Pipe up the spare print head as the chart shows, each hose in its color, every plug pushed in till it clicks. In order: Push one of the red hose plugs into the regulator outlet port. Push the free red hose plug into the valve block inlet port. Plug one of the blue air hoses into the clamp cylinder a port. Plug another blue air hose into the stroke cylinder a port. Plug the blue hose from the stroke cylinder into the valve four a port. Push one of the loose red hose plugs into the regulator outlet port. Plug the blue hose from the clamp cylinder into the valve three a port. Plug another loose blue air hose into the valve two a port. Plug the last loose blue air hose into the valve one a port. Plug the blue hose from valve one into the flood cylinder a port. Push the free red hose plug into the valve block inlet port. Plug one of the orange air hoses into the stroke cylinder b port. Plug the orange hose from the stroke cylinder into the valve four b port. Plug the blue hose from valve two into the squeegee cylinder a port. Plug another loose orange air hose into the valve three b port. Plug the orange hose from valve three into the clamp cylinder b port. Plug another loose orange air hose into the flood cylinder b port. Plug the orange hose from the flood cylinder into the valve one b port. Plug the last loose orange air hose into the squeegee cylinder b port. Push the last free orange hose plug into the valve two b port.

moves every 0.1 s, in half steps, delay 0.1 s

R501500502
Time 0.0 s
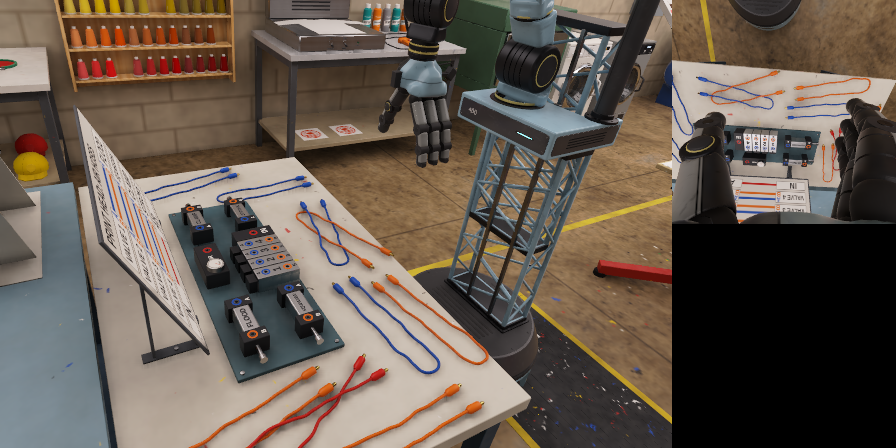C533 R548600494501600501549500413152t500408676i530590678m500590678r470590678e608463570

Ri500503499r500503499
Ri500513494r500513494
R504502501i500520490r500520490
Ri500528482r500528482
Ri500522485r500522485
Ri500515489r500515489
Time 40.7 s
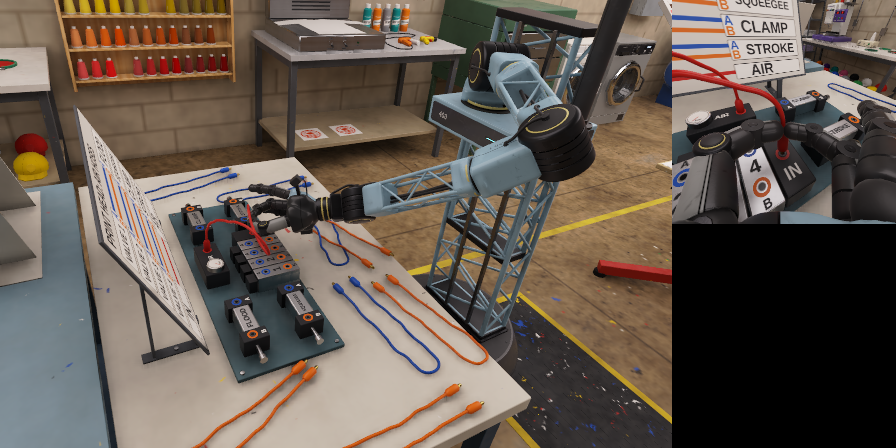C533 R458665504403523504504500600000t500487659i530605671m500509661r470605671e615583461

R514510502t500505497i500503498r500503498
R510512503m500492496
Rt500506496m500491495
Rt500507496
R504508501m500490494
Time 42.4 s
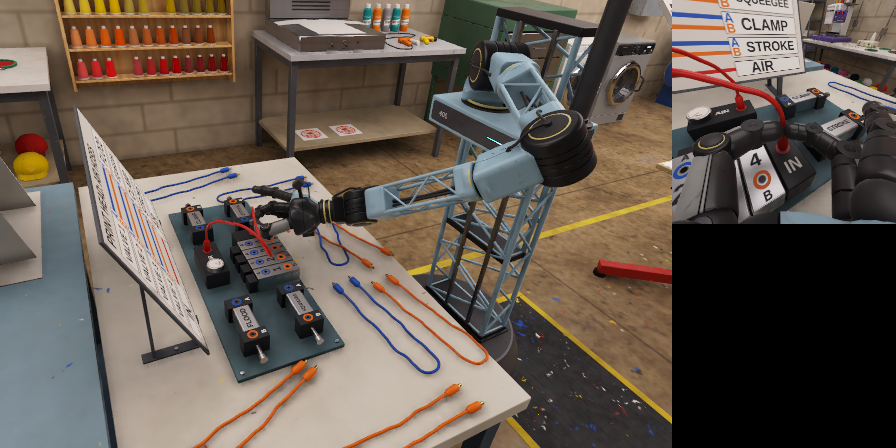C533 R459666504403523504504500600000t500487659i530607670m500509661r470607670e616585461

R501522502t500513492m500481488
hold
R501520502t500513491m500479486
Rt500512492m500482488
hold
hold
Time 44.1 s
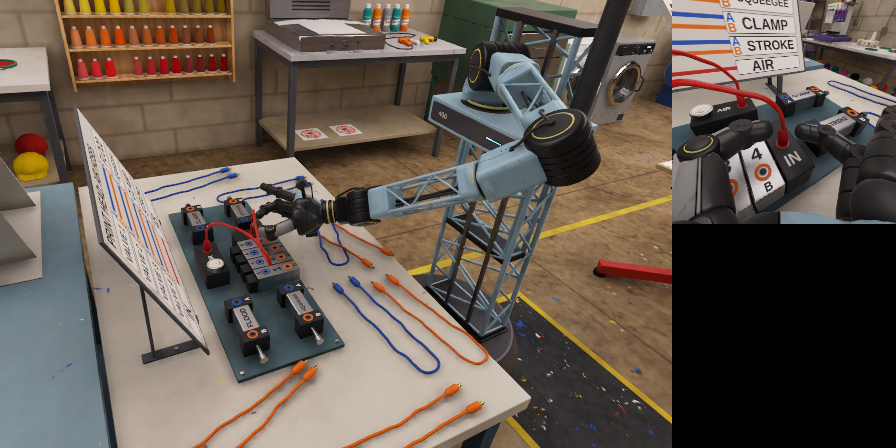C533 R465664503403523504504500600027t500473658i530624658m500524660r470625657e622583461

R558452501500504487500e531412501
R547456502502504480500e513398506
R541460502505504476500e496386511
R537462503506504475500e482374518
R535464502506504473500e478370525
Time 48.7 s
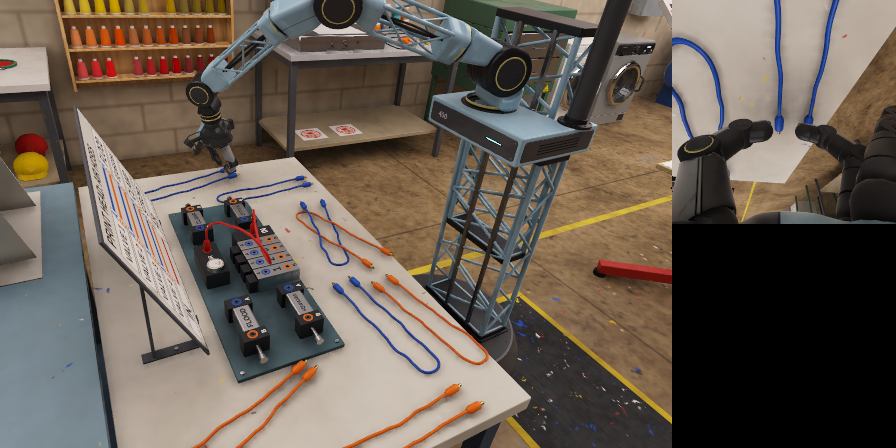C533 R423678595513597518434495575026t500474658i530624658m500524660r470625657e506538561

hold
hold
R510526503501500498500t500502500m500498500
R515550505501502498500t500505500m500495500
R517558505
R511542505t500502499i500500499m500496498r500499501
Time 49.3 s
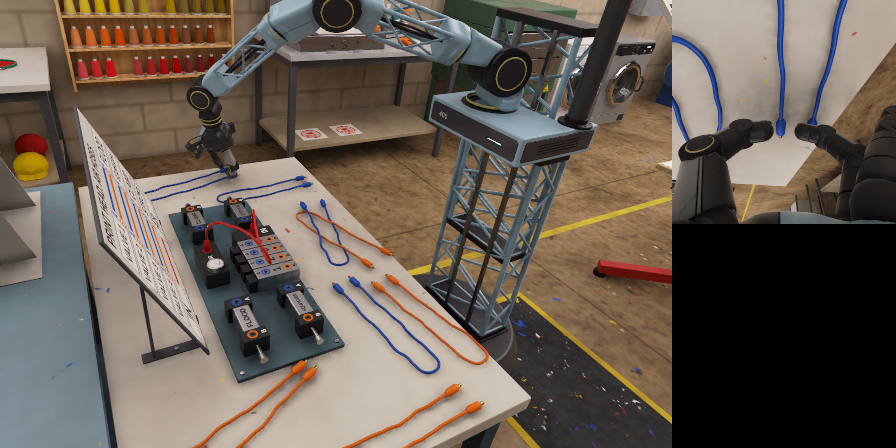C533 R425684596514597519435495576021t500477658i530624658m500521660r470625657e505543561

R509522505500500500500t500507496i500498502m500488494r500496504
Rt500501500i500501498m500499500r500499500
Rt500501499i500502498m500496499r500499500
Rt500498502i500505496m500505503r500503497
Rt500498502r500503497
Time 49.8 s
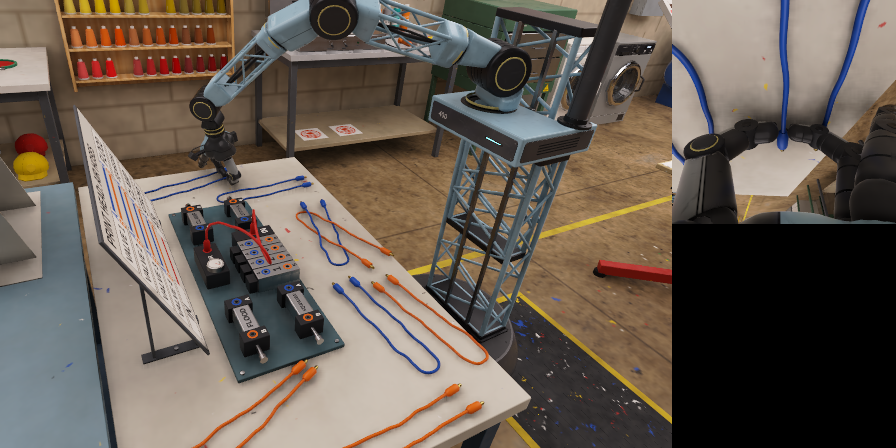C533 R426688596515597519435495576011t500480656i530620661m500515658r470619662e504545561

Rt500501502m500499502r500505495
Rt500504501i500502498m500497501
Rt500505501m500496501
Rm500495500
Rt500504501m500495500
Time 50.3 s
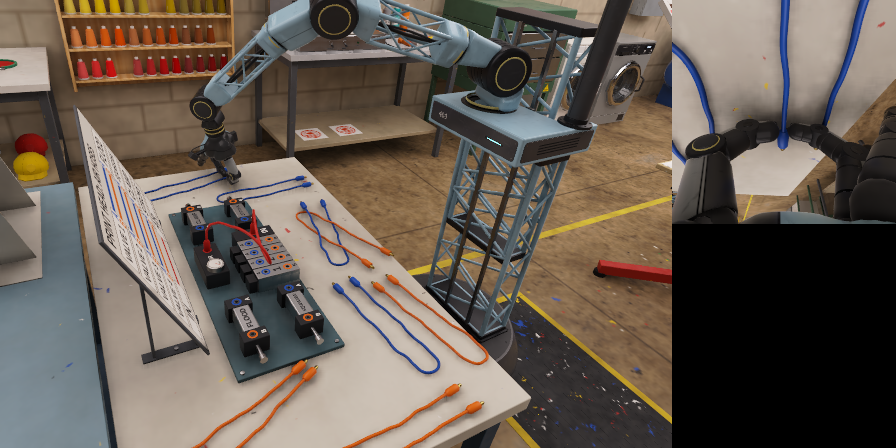C533 R426688596515597518435495576007t500484657i530625657m500514660r470619662e504545561

Rt500499500m500499499
Rt500503498i500497503m500493496r500504497
Rt500508495i500493506m500486491r500501500
Rt500511494m500481489r500496503
Rt500508496i500493506m500488493r500491507
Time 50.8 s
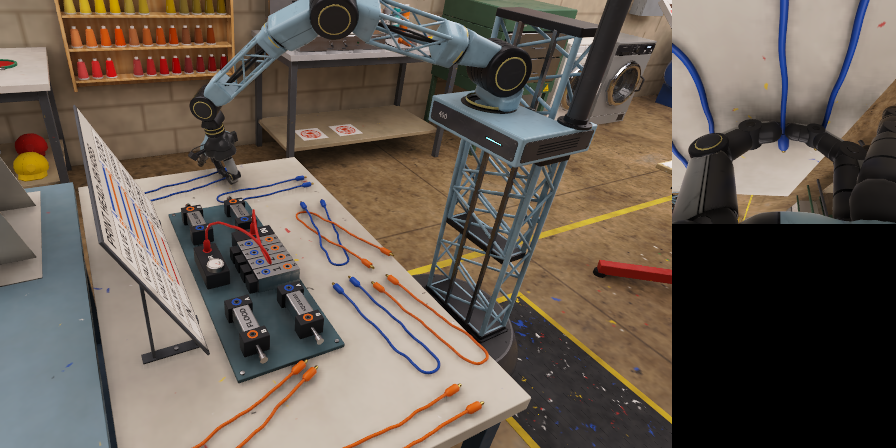C533 R426688596515597518435495576000t500486656i530621660m500510659r470621661e504545561

R501490502t500504499i500492506m500493497r500491507
R502474501i500492506r500495504
R502460501i500492506
R502456501t500505498i500492505m500492496r500498501
R502466501
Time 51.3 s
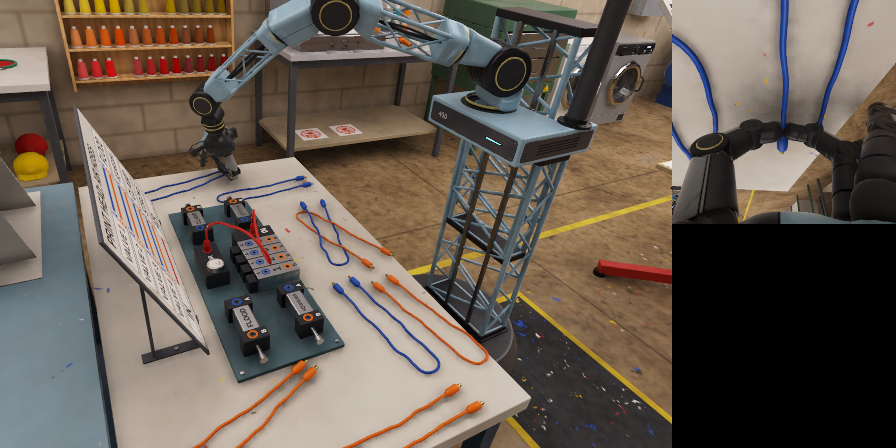C533 R426683596514597519435495576000t500486657i530611668m500509660r470609670e506540561

R502482501i500497502r500498501
Ri500496502r500496502
Ri500496502r500496503
Ri500497501r500495502
R502498499i500497501
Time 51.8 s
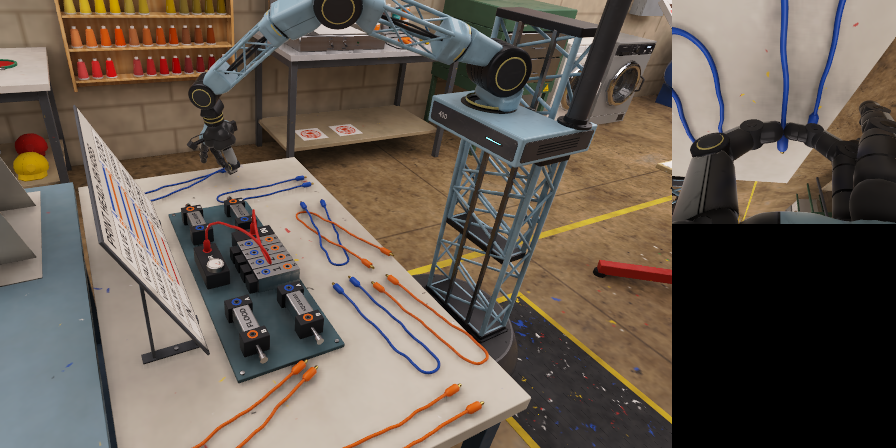C533 R426679596515597519435495576000t500487657i530602673m500509660r470605672e506538561

R502478480500502500500i500496502r500500499
R503456455499504502500i500495502r500496502
R504438424497508510500t500506497i500495502m500491495r500494503
R506436406495512515500t500505498
R504434397488514526500i500498501
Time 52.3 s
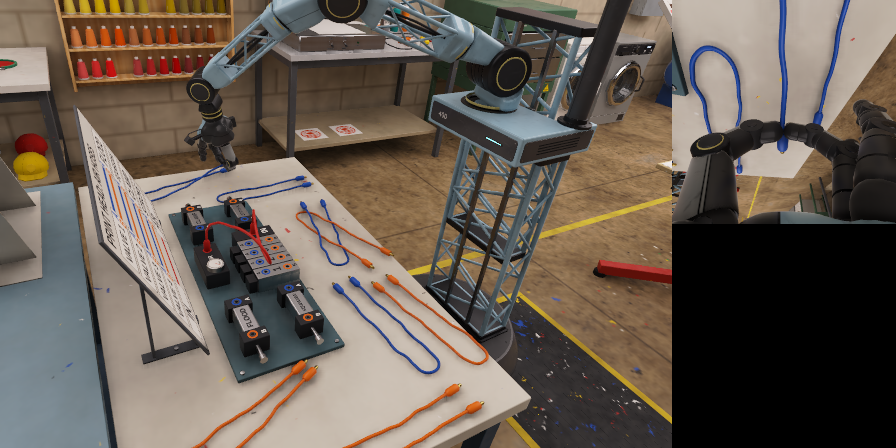C533 R426670586511598517438494578000t500487657i530596676m500510660r470598675e512529553

R504434397484514533500r500498501e553426458
R505434401476516543500t500506497e560416468
R506440404473516548500t500505497
R505450420473516548500t500506497m500490494
R504458439476516545500t500507496m500488493
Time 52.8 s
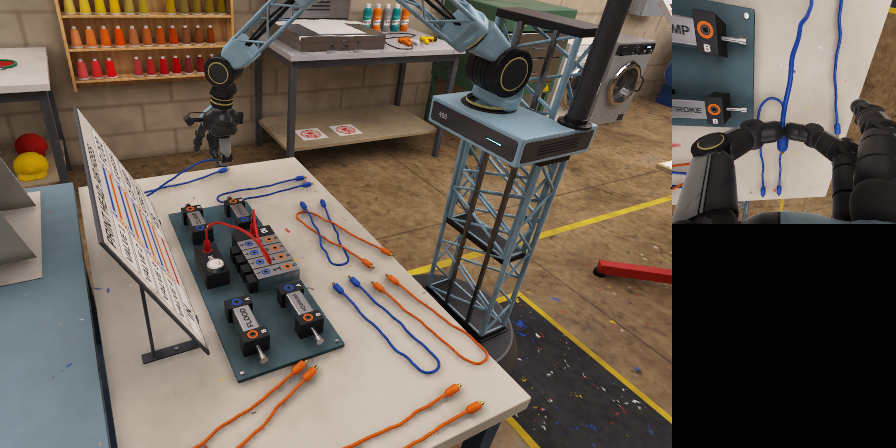C533 R426655560480598501453489587000t500487657i530595676m500510660r470595676e528505549

R503466449479514542500t500508495m500486491
R503470449480516540500t500510494m500484490
R504470453480518538500t500511494m500482489
R503472455480520538500e485490590
R503472455482520538500e481504569
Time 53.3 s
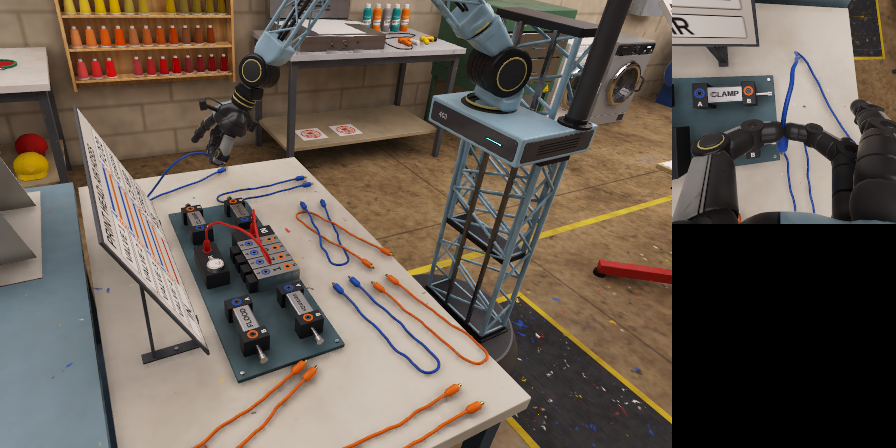C533 R425646546447584492470490595000t500488657i530595676m500509660r470595677e532493567

R503470449481522540500m500482489e484512518
R504464439482530545500e487520467
R505460430482536547500t500511494e487530433
R504462426486542546500e481542417
R502462425492546546500e482556396
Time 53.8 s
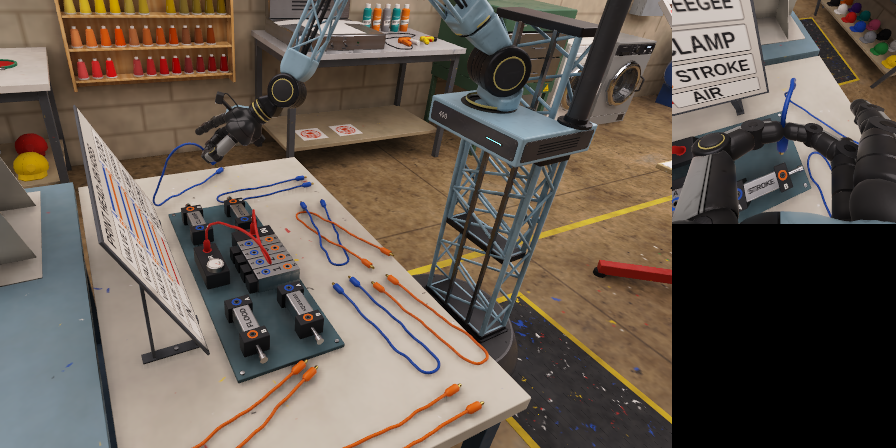C533 R425636531419559499497497600000t500488657i530595676m500509660r470595677e532494563

R504466420498550541500t500511493
R506484412502552536500
R506500406505554531500m500482488
R506536418509550526500
R505570443511540518500e473650377
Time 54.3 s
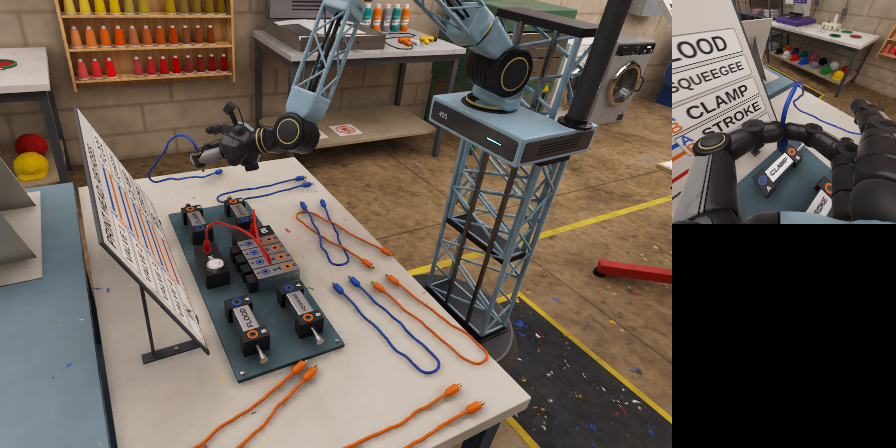C533 R424630511413533536539502592000t500488657i530595676m500508660r470595677e529513533

R503592470511528512500e481646390
R502596486506516508500t500510494i500499500m500483489r500499500e487624421
R504590493m500482489
R502582501
R499562502500498500500m500484490
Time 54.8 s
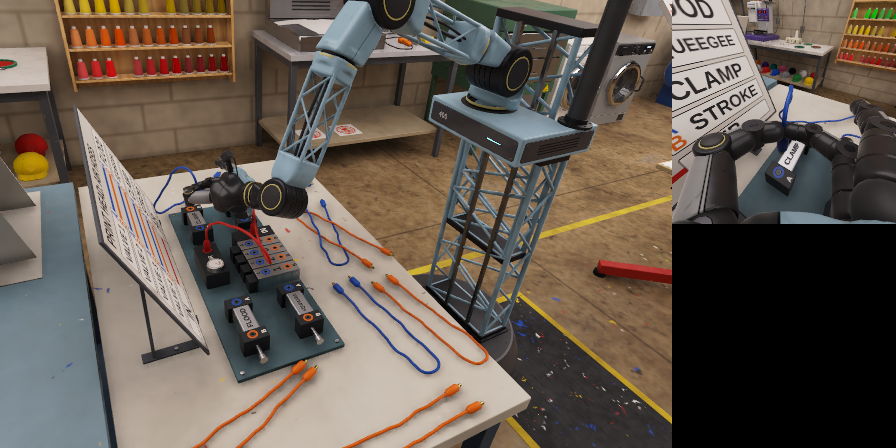C533 R425651505419525553554501584000t500488657i530594676m500508660r470594677e526538517

R502536501t500506497i500499501m500490494r500499500
Rt500505497m500491495
Ri500500501r500501500
Ri500501500
Ri500501499
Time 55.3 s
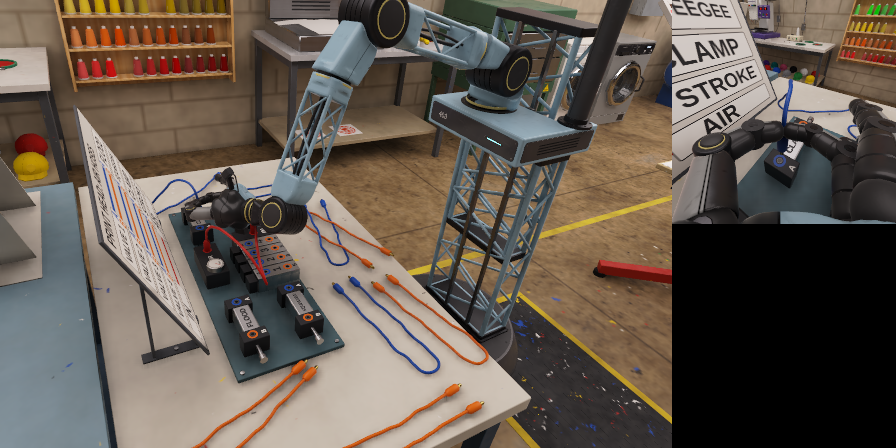C533 R425658505418525552554501584000t500488658i530594677m500509660r470594677e525541516

hold
R501500502
hold
hold
hold
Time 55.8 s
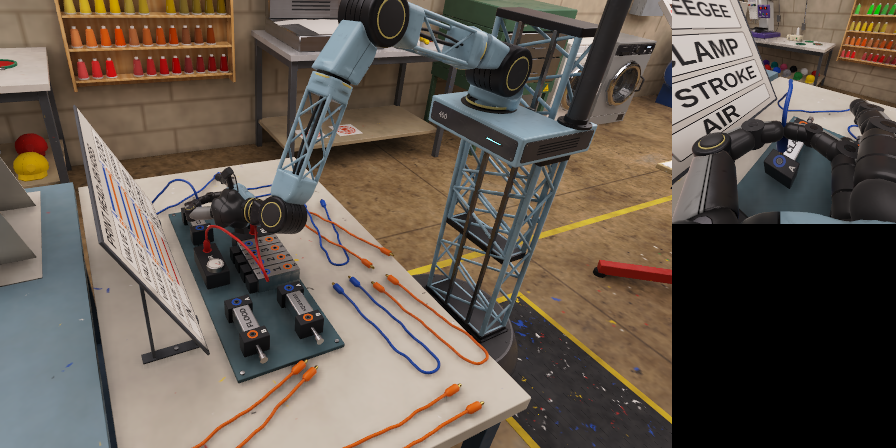C533 R425658505418525552554500584000t500488658i530594676m500509660r470594677e525541516

hold
hold
hold
hold
R499510502
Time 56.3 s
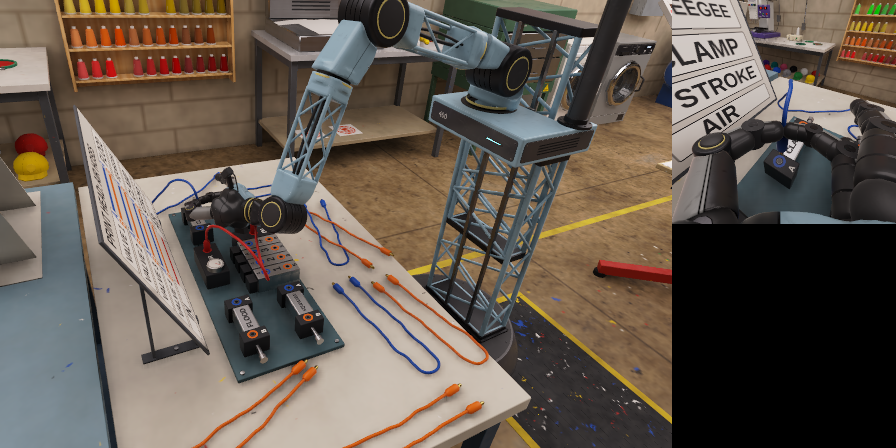C533 R425658505418525552554500584000t500488658i530594676m500509660r470594677e525541516

R498520501
R496526501
R498524499
R502522501
R502518501
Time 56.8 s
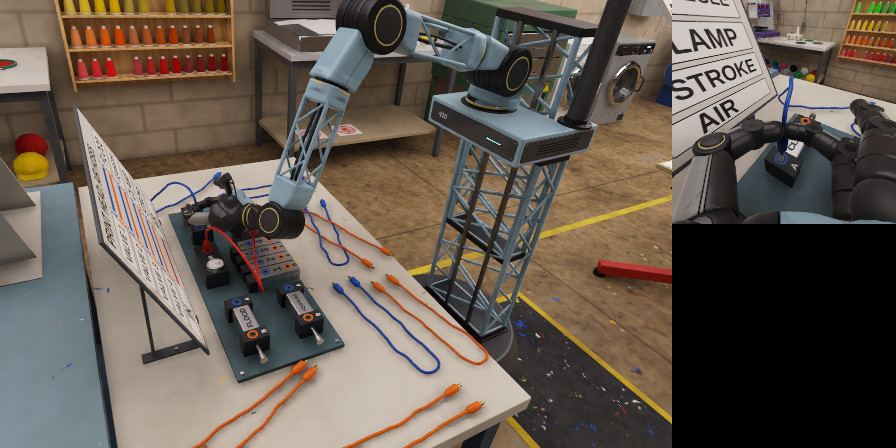C533 R424663505418525552554500584000t500488658i530594676m500509660r470594677e524546515

R501514502
R504512501
R507510498
R510510495t500506497m500490494
R510510495t500507496m500488493
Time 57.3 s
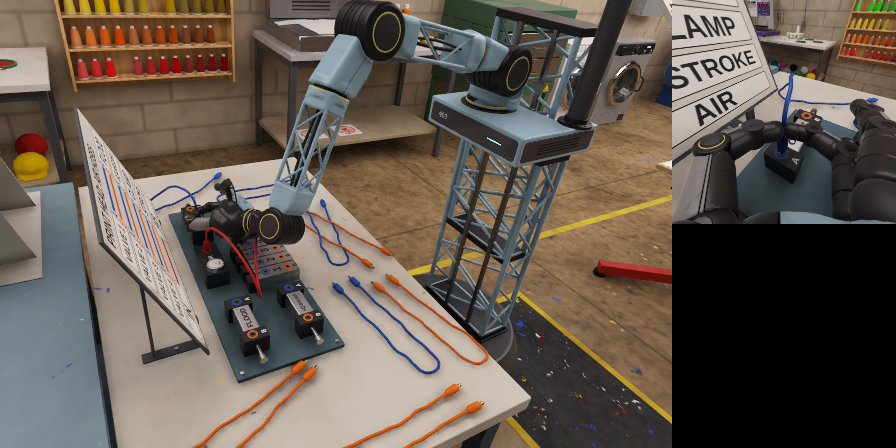C533 R424665505418525552554501584000t500488658i530594676m500509660r470594677e524548514

R507512498t500508495m500486492
Rt500510494m500484490
Rt500511494m500483489
Rt500512493m500481488
hold
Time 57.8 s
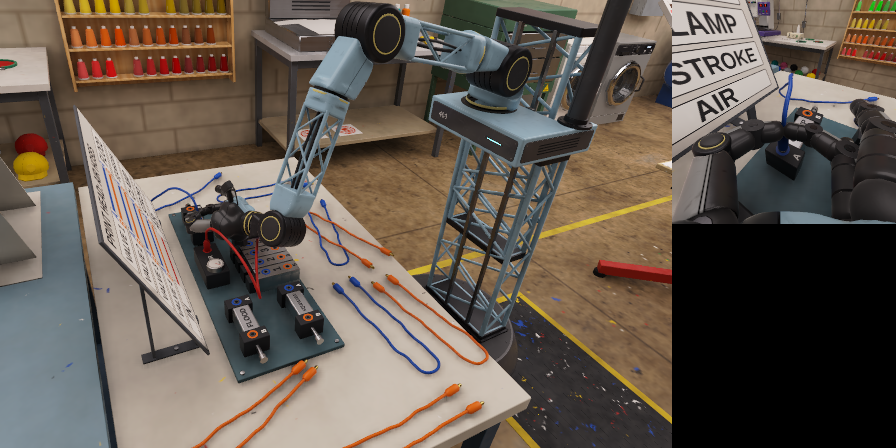C533 R425666504418525552554501584000t500488658i530594676m500509660r470594677e524549514

hold
R506510502t500514491i500501500m500478485r500501499
R506512502t500520486i500502499m500469476r500502499
R506516502t500521485i500501500m500468474r500501499
R504520501
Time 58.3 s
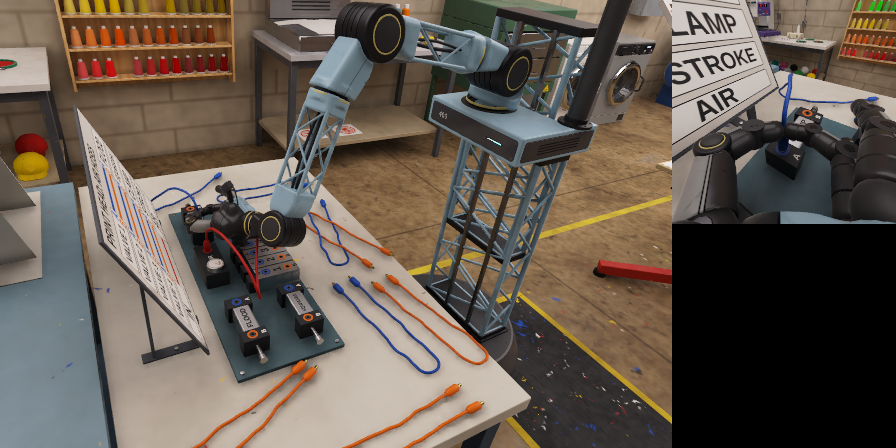C533 R425666504418525552554501584000t500488658i530595676m500508660r470595676e524549514

R504524501i500499500m500468474r500499500
R504524501
R504520501i500499500
hold
hold
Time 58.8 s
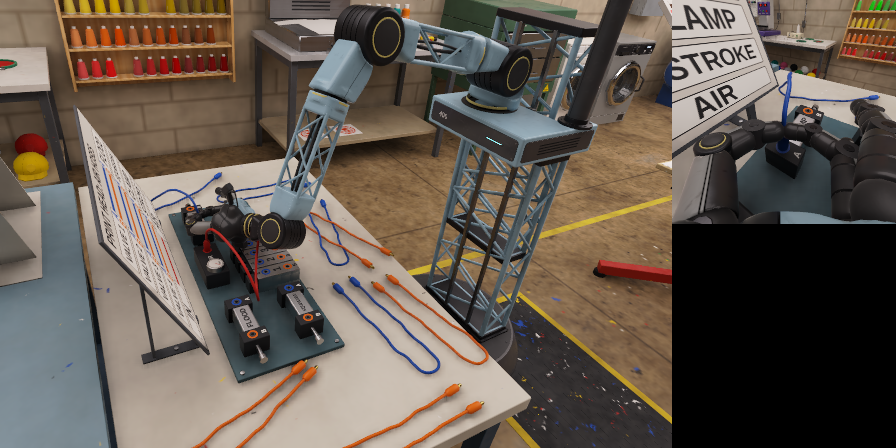C533 R425667504418525552554501584000t500489658i530595676m500508660r470594676e524550514

R503518503
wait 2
R501510502t500518487i500503499m500471478r500503499
R501502502t500506494i500513494m500487489r500513494
R501500502t500491499i500524486m500508498r500525485
R504498499t500485502i500522486m500515500
R519480491499500502500t500484503i500516489m500517501r500516489
R537462482t500486501i500510492m500513502r500514489
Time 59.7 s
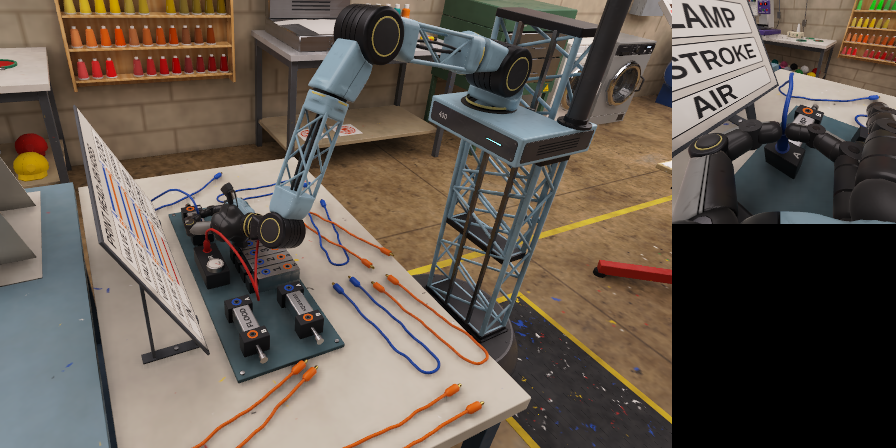C533 R425667504418525552554500584013t500480658i530617663m500517659r470614666e524548514

R551448471496500501500t500490500m500505501r500509492
R551450470492496500500t500494499m500500501r500504496
R543458475476486497500m500498500r500501499e495436543
R535466481458474493500t500503500e480420578
R533464487447470488500t500505500e484402595
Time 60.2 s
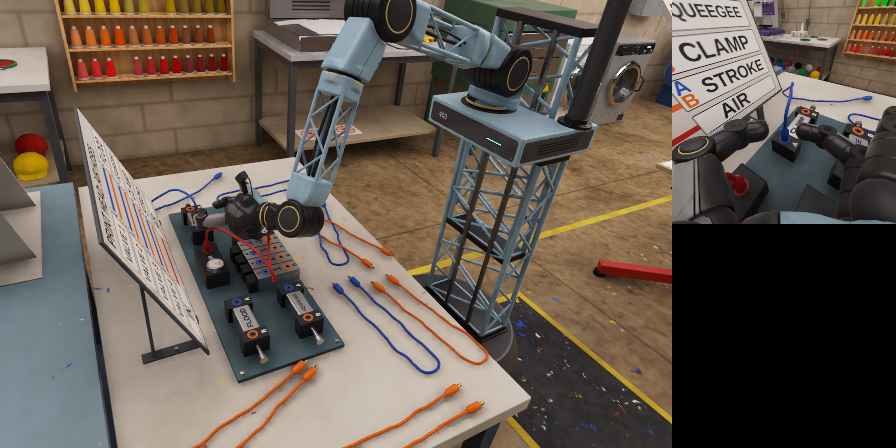C533 R435656497415531543548510587032t500469658i530624657m500524661r470625657e526531521

R541458483450468480500
R549452477453468477500
R546444487456468472500
R542438498462468467500
R540434506466468467500
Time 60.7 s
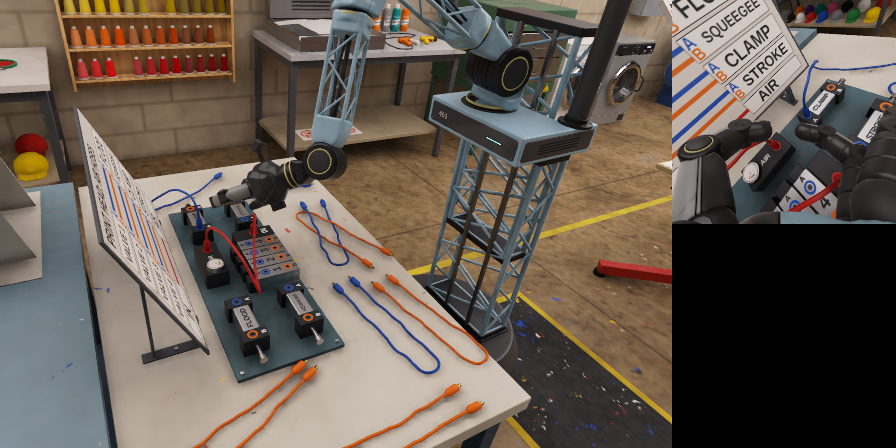C533 R445645492416555503529540587027t500474658i530625657m500524660r470625657e530503546

R536440519473468467500
R524450539481470467500
R517458553485472468500
R516462557487472469500
R520470571489468467500
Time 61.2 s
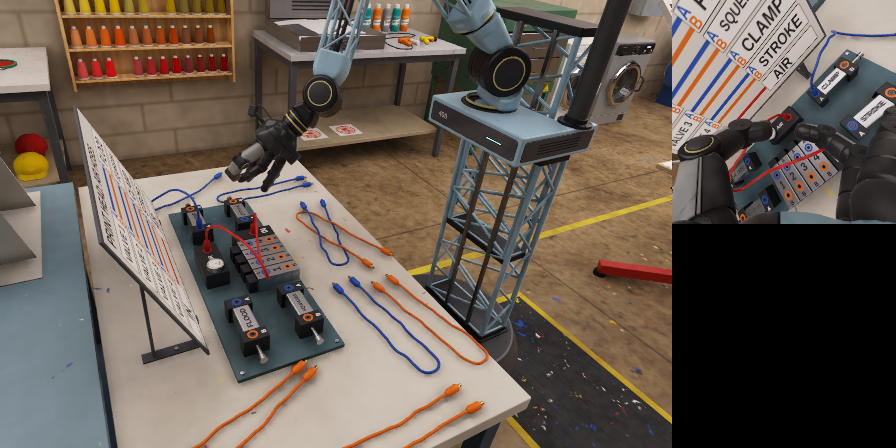C533 R453632498436572472521551584026t500474658i530625657m500524660r470625657e538486575

R526480587495464463500
R530488601499462462500
R532494606505460464500
R533502610509458465500
R534510615517456465500
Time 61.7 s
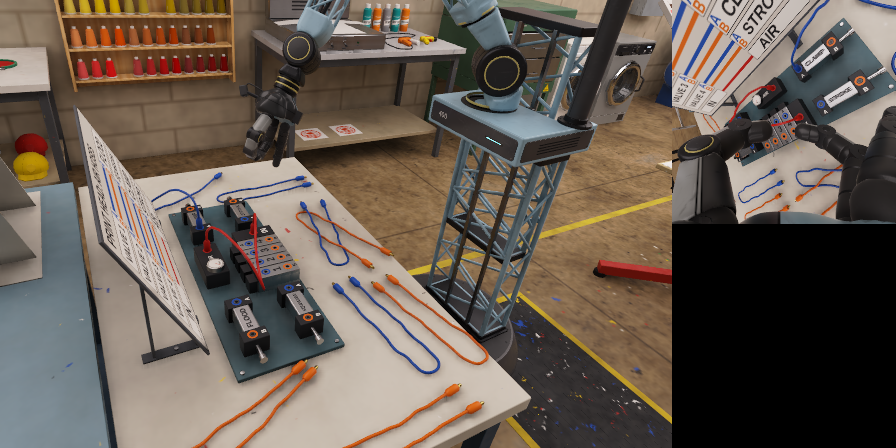C533 R461628519470586457509547588026t500474658i530625657m500524660r470625657e545480594

R536522622523454467500
R538538620529454473500
R537554620532456478500e456536478
R534568613534458483500e450542472
R532576606536462486500
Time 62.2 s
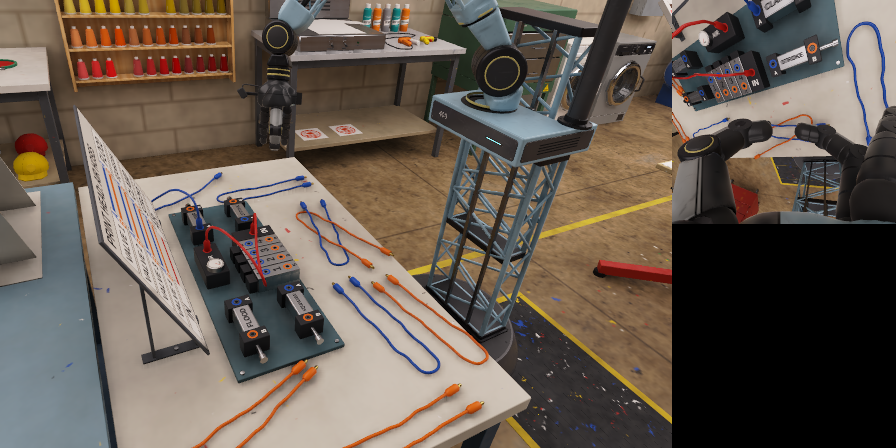C533 R471637548505596472483529594026t500474658i530625657m500524660r470625657e541483592

R534582602535464488500
R532582602534468492500
R531584604531470495500
R532584602530474497500
R532586600528478498500
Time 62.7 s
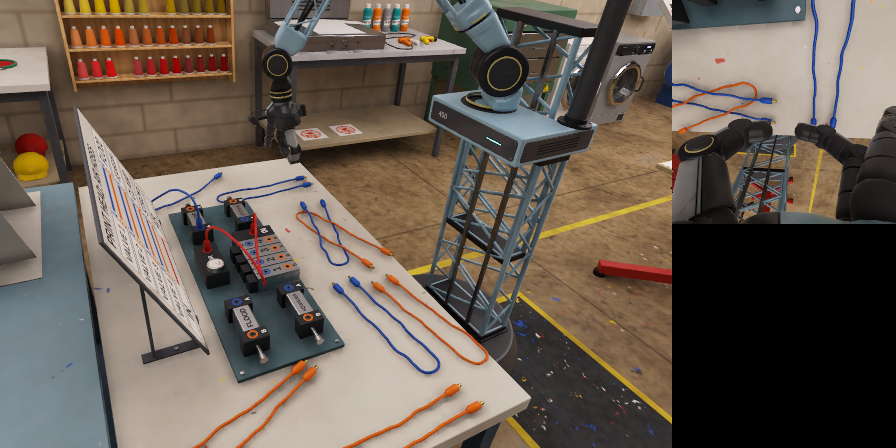C533 R479657573517599500458507591026t500474658i530625657m500524660r470625657e532491585

R530590593523482501500
R521584569516488501500
R511572539e453560477
R504546514e467544484
R503522505502498501500e481526488
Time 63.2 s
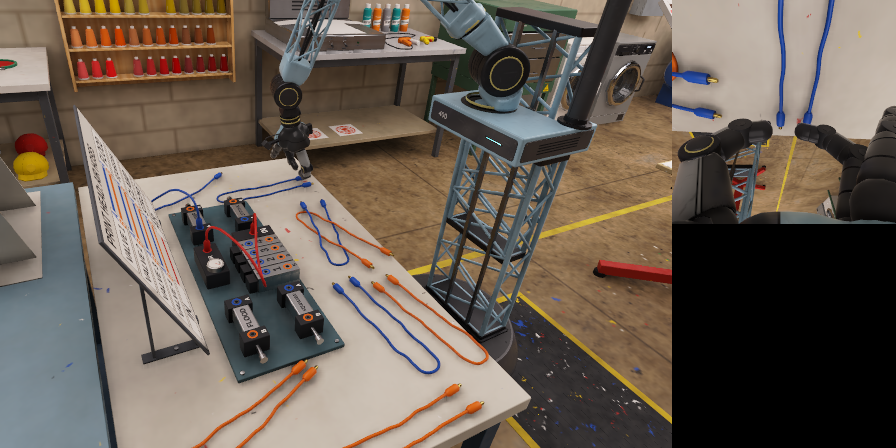C533 R485676590517597515449496586026t500474658i530625657m500524660r470625657e522503580

Re489514488
hold
hold
hold
R510522501500502500500t500499500m500499500
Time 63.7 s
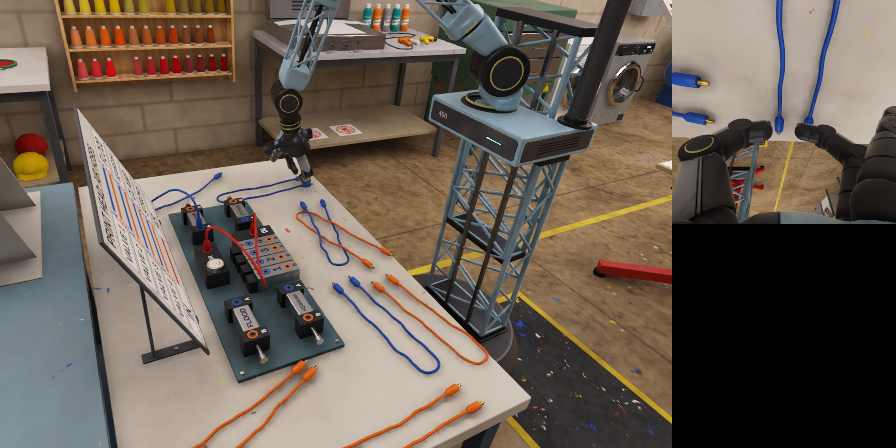C533 R485677590517597516448495585026t500474658i530625657m500524660r470625657e522503580

R516542501500504500500t500503500m500495500
R518548503
R510534503t500505500
R507522504t500499500m500499500
R505520504t500503498i500499501m500494497r500497502
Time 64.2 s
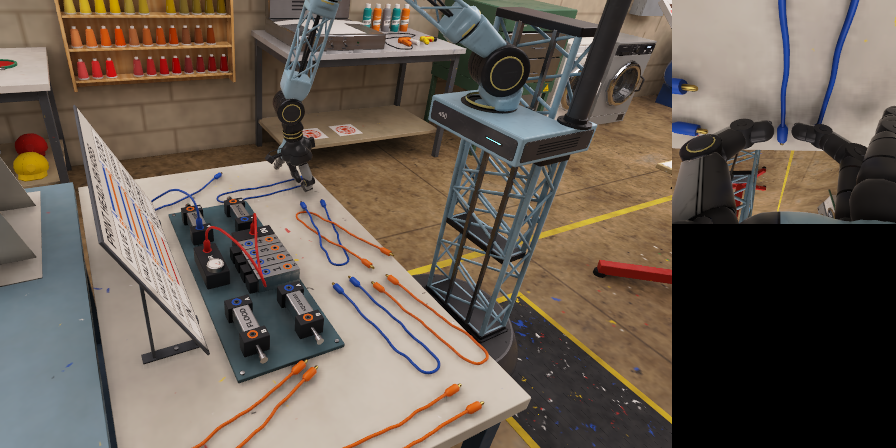C533 R487685590517597516450495586019t500477658i530625657m500519660r470625657e518509578

Rt500500499i500500499m500499500r500499500
R504506501m500499500
Rt500503499i500498501m500495498r500498502
Rt500502502i500505496m500502501r500501500
Ri500503497
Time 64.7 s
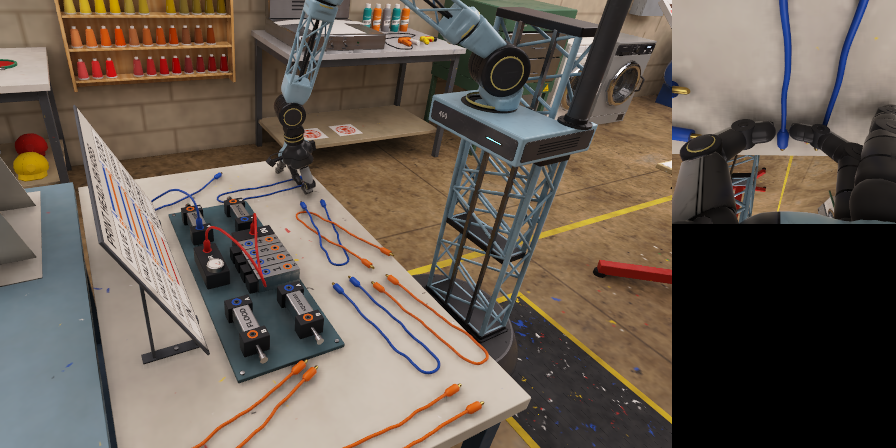C533 R488687591517597516450495586013t500478656i530620661m500515659r470623658e517510578

Rt500501502i500505495m500500502r500502499
Rt500504501m500496501
Rt500504501i500505496m500495500
Rt500505501m500494500
Rm500494500
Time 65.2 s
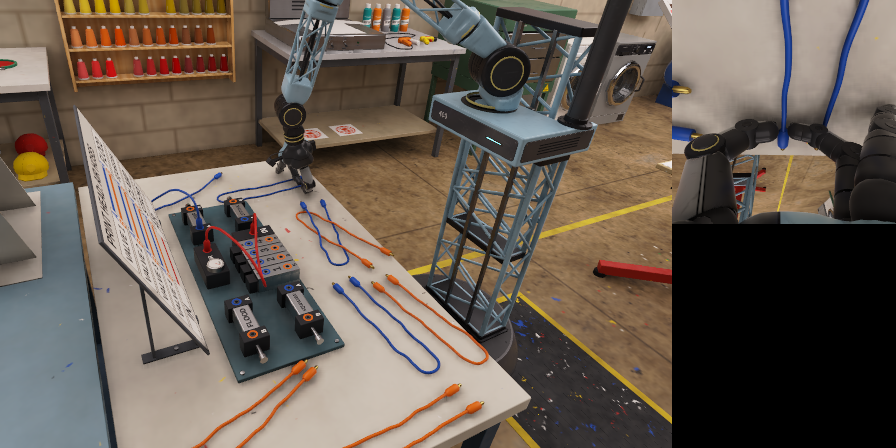C533 R488687591517597515450495586007t500483657i530621661m500513660r470624658e517510578

Rt500499500m500498499
Rt500503497i500499500m500492494r500499501
Rt500508495i500496504m500486490r500495504
R501498502t500511494i500492506m500483489r500491507
R501482502i500492506m500484491r500491507
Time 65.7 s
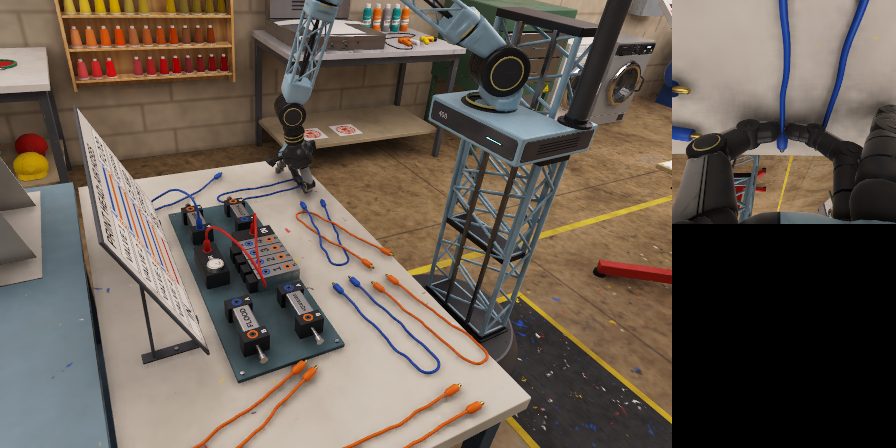C533 R488687591517597515450495586002t500484656i530620661m500509658r470620661e517510578

R502464501t500507497i500492506m500489494r500492506
R502456501i500492505r500492505
R502462501t500504499i500492505m500493497r500492505e513484500
R500480500i500492505r500492505e504496501
R502494501t500505498i500492505m500492496r500492505e496508499
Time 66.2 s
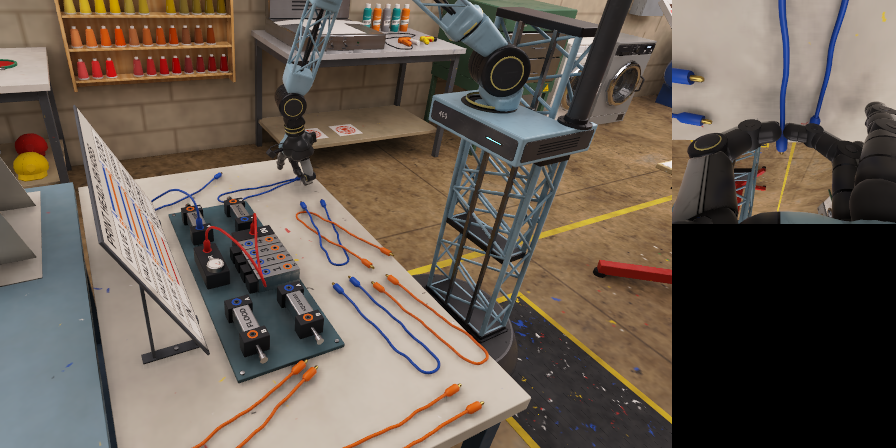C533 R488679591517597516450495586001t500484657i530607670m500509659r470607670e522503579

Ri500492504r500492504e491512495
hold
R502500501
R497478495502504501500i500496502r500496502
R494448486501508502500
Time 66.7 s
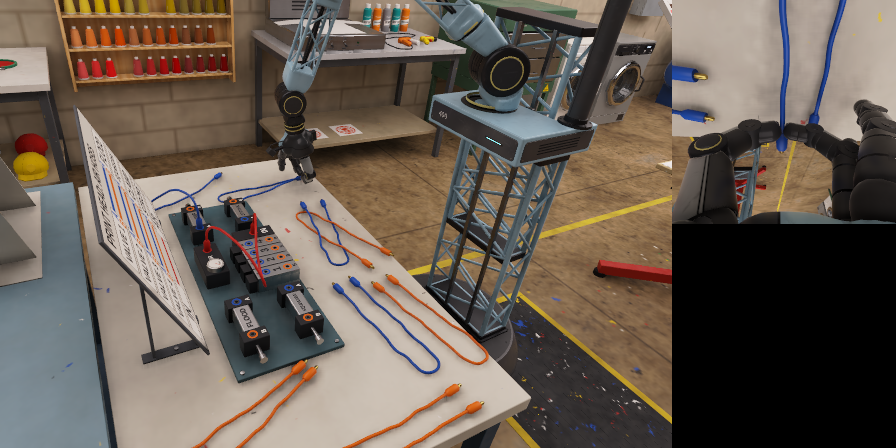C533 R488679591517597516450495586001t500484657i530598675m500509660r470598675e523502579

R488416471497518510500e543448496
R485400460493526515500t500506497m500490495e558436501
R475402444488534526500i500499500m500491495r500499500e565432501
R466416425481538536500m500489494
R463438416474538544500t500508496m500487493
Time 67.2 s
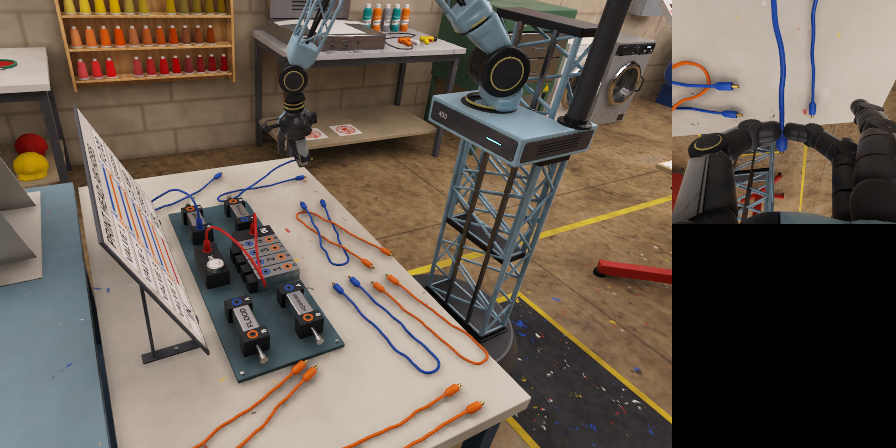C533 R483657580506599509469494595001t500485657i530595677m500509660r470595676e539485579

R461456417470536551500t500509495m500486492
R462470419471534554500t500511494m500484490
R466478427475530555500t500512494m500482489
R471482431479528554500
R474484436484528554500
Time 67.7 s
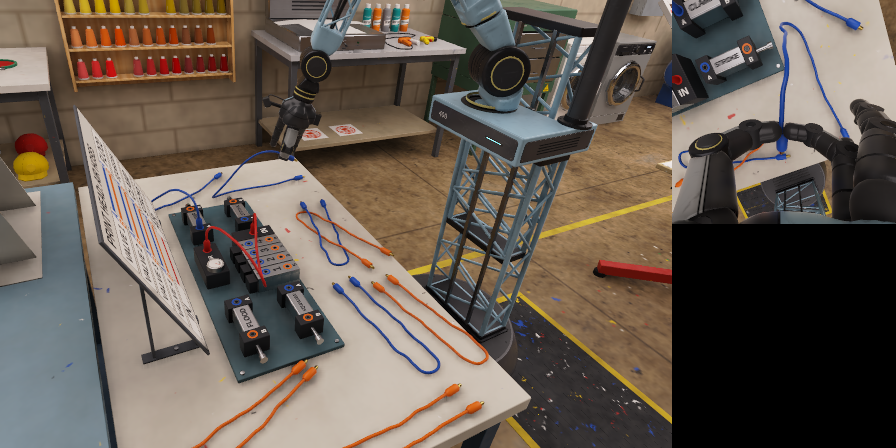C533 R472647560463593492498508600000t500486657i530594676m500509660r470594676e548478576

R474484436490530553500e482528415
R474486436496530555500m500481488e473542402
R474488442503532551500e468550398
R477488445509530547500e465558403
R478488447512530541500e457564416
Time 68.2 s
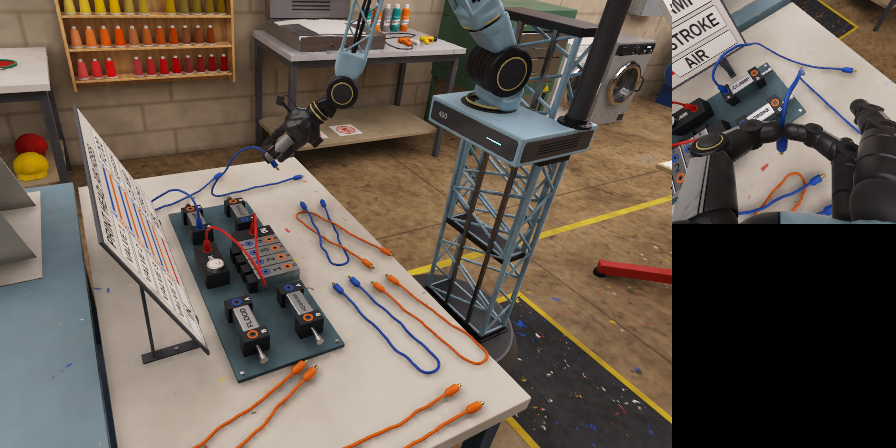C533 R463642545427568503518516597000t500486658i530594676m500509660r470594676e545484556

R477490445515530540500e451576422
R472492439522534538500e453586406
R473492431527536535500e467598383
R473500425531536530500
R473522429530532526500
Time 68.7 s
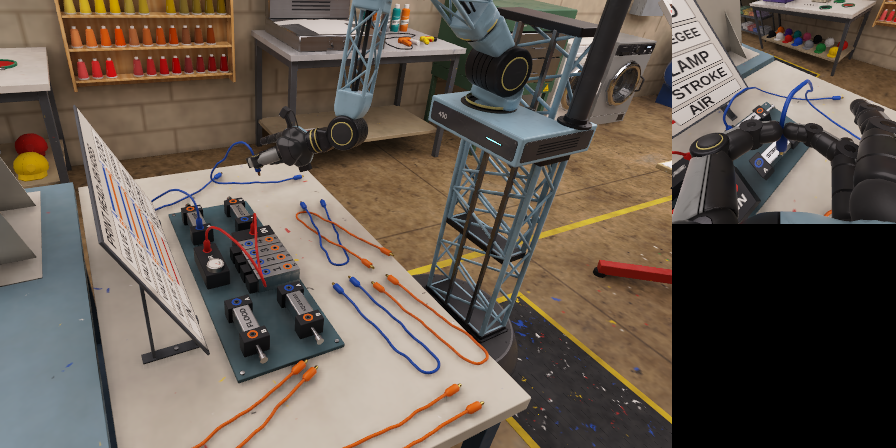C533 R455638530415540533540509591000t500486658i530594676m500509660r470594676e538502534

R474546436528528519500
R484568457517518512500
R494582479508508507500
R500582500
R501576502t500509495i500499500m500485491r500499500
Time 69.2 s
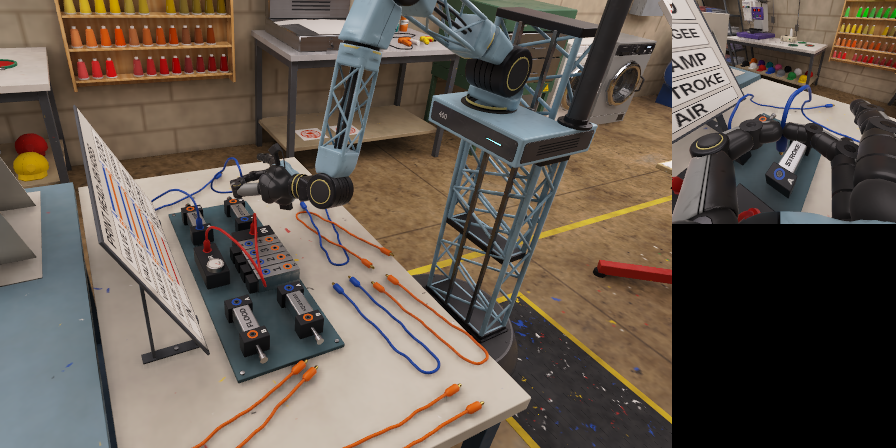C533 R450652520419524553554500584000t500486658i530594676m500509660r470594676e531527517

R502548501
Rt500507497m500489494r500499501
Rt500506497m500490495
hold
R502502501t500506497i500501500
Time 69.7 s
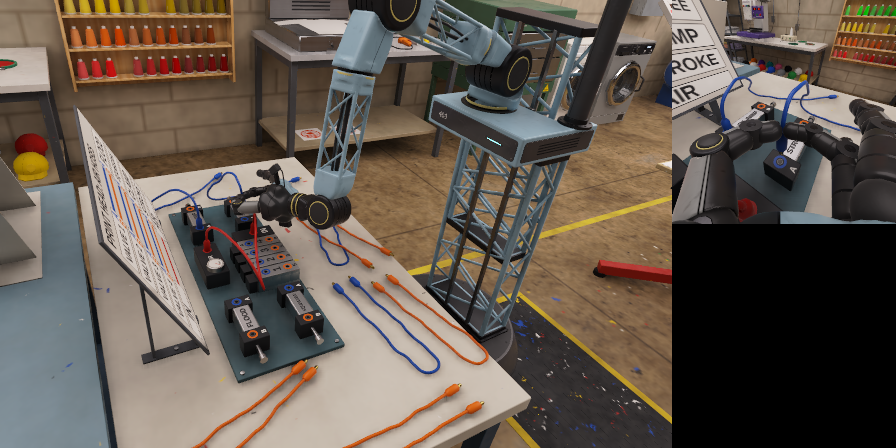C533 R450660520418524552554500584000t500485658i530593676m500509661r470594677e530532515

Rr500501499
hold
hold
hold
hold
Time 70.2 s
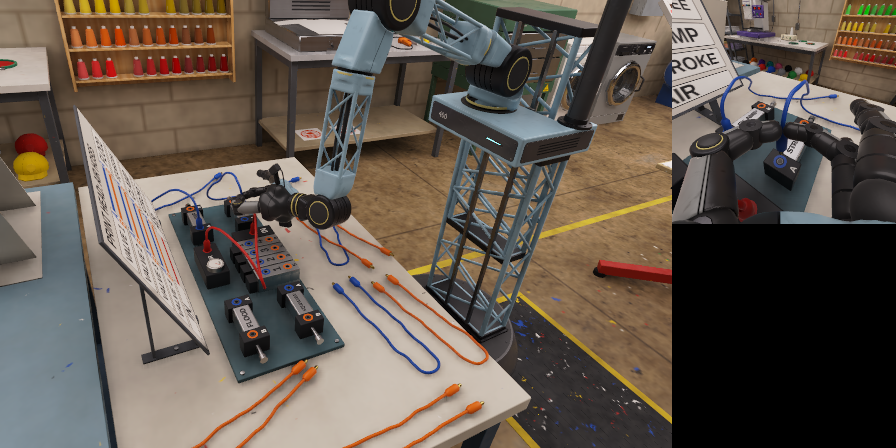C533 R450660520418524552554500584001t500485658i530594676m500509661r470594676e530532515

hold
hold
R502506499
R502514499
R502518499
R502520501t500507496m500488493
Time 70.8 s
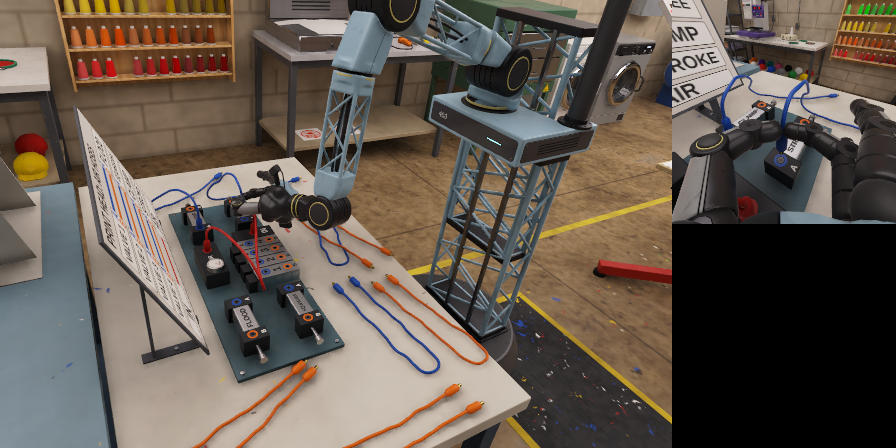C533 R451661519418524552554500584001t500485658i530594676m500509661r470594676e529534515

R501518502t500508495m500486492
R501518502t500510494m500485490
R501516504t500511494m500483489
R501518504t500512493m500481488
R506514502m500481487
